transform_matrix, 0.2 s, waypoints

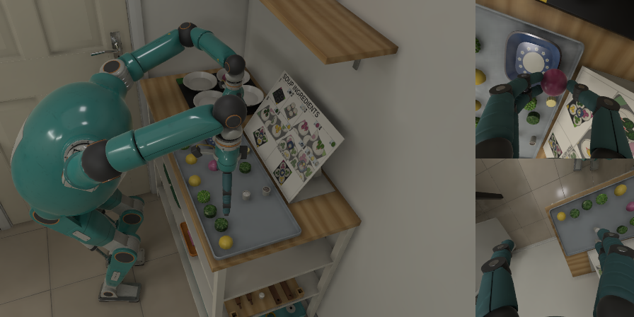R 469 -407 312, 0 0 -100, 0 100 0, 126, tips 0 -75 146, 12 74 147, -12 74 147. L 530 141 101, 1 0 -100, 84 54 1, 35, tips 0 26 145, 12 -25 146, -12 -26 147. Base. Camera 406 -1057 1039, 10 71 -69, 100 -7 7
right matrix: -1.000 0.000 0.004 0.469 0.000 1.000 0.005 -0.407 -0.004 0.005 -1.000 0.312; gripper: 0.126; thumb: 0.000 -0.075 0.146; index: 0.012 0.074 0.147; middle: -0.012 0.074 0.147
left matrix: -0.536 0.844 0.009 0.530 0.844 0.536 -0.001 0.141 -0.006 0.007 -1.000 0.101; gripper: 0.035; thumb: 0.000 0.026 0.145; index: 0.012 -0.025 0.146; middle: -0.012 -0.026 0.147
base: 0.000 0.000 0.000

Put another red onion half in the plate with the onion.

right matrix: -1.000 0.001 0.001 0.469 0.001 1.000 0.000 -0.407 -0.001 0.000 -1.000 0.312
left matrix: -0.514 0.858 0.000 0.543 0.858 0.514 -0.006 0.242 -0.005 -0.003 -1.000 0.100; gripper: 0.021; thumb: 0.000 0.021 0.144; index: 0.012 -0.021 0.145; middle: -0.012 -0.021 0.146
base: -0.001 0.000 0.000
